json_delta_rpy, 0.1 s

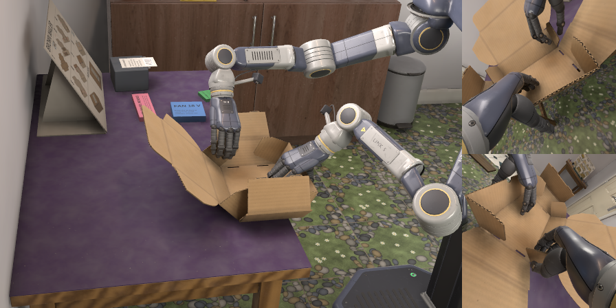R 636 -108 56, 8 0 -100, -6 100 -1, 25, tips 15 27 124, 21 66 126, 4 67 125, -12 67 122, -27 71 110. L 491 8 16, 5 -10 -99, -100 -1 -5, 94, tips 14 9 124, 21 -102 125, 4 -99 126, -12 -102 122, -28 -100 105. Base. Camera 968 1250 876, -21 -83 -51, -98 21 7

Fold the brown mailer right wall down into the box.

{"right": {"rotation": {"roll": 0.0, "pitch": 0.5, "yaw": 0.7}, "grip": 0.17, "thumb": {"thumb_x": 0.0, "thumb_y": 1.5, "thumb_z": 0.0}, "index": {"index_x": 0.0, "index_y": -1.4, "index_z": 0.0}, "middle": {"middle_x": 0.0, "middle_y": -1.2, "middle_z": 0.0}, "ring": {"ring_x": 0.0, "ring_y": -1.4, "ring_z": 0.0}}, "left": {"grip": 1.00, "middle": {"middle_x": -0.1, "middle_y": -1.7, "middle_z": -0.6}}}
